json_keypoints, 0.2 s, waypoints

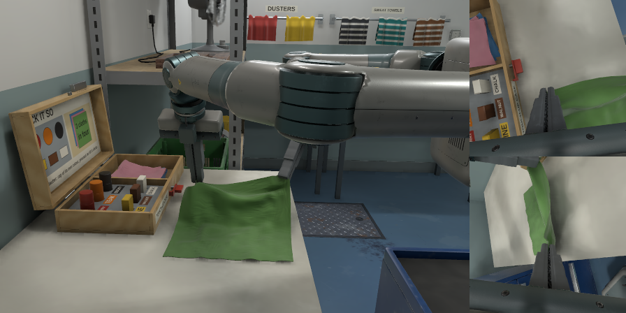R 494 36 107, 34 65 -68, -32 -60 -73, 2. L 695 42 97, -3 -33 -94, -100 6 1, 2. Base. Camera 547 898 426, 7 -95 -31, -100 -8 1
{"right": {"points": [452.8, -42.2, 188.6, 497.0, 42.3, 115.0, 490.1, 29.1, 98.9]}, "left": {"points": [698.2, 81.4, 210.6, 683.8, 42.9, 97.3, 706.2, 41.5, 97.2]}, "base": [0.0, 0.0, 0.000]}

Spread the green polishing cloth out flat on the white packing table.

{"right": {"points": [450.8, -73.8, 163.4, 496.0, 12.5, 92.5, 489.0, -0.9, 75.3]}, "left": {"points": [695.5, 41.5, 190.5, 682.6, 11.1, 74.5, 705.7, 10.3, 74.5]}}
